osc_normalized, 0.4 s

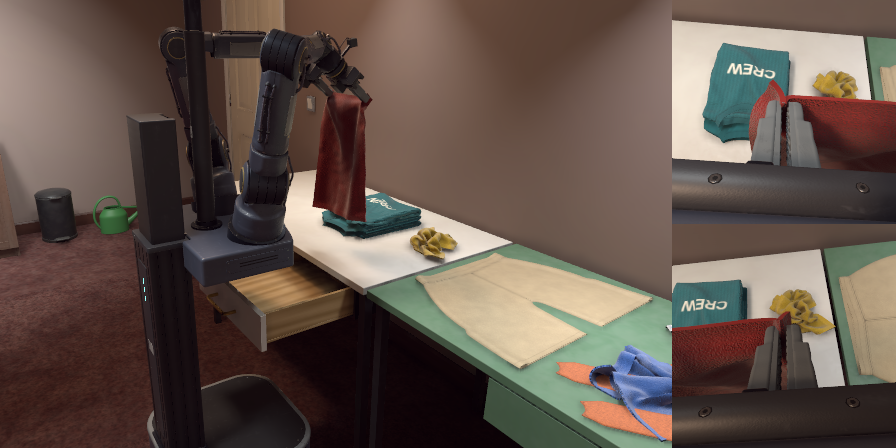R 456 -95 1328, 77 0 -64, 0 -100 0, 4. L 454 103 1327, 77 0 -64, 0 -100 0, 4. Base. Camera -521 -1386 1491, 53 78 -33, 83 -56 2

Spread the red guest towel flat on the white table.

[-0.002, 0.001, 0.002, 0.001, 0.002, 0.006, 0.95, 0.000, -0.001, 0.000, 0.000, 0.000, 0.000, 0.97, -0.006, 0.661, 0.002]
